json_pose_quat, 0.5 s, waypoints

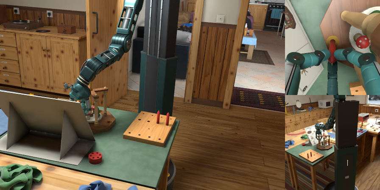R 536 155 883, -3 -3 -100, -97 23 3, 8, tips 0 -13 150, 10 6 150, -11 6 150. Base. Camera 1148 1248 1502, -62 -68 -38, -75 66 5
{"arm": {"position": [0.536, 0.155, 0.883], "rotation": [0.023, 0.622, -0.783, 0.002], "gripper": 0.008, "thumb": [0.000, -0.013, 0.150], "index": [0.010, 0.006, 0.150], "middle": [-0.011, 0.006, 0.150]}, "base": [0.000, 0.000, 0.000]}

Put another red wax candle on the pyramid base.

{"arm": {"position": [0.536, 0.155, 0.870], "rotation": [0.023, 0.621, -0.784, 0.002], "gripper": 0.000, "thumb": [0.000, -0.003, 0.145], "index": [-0.004, -0.002, 0.141], "middle": [0.004, -0.002, 0.141]}}
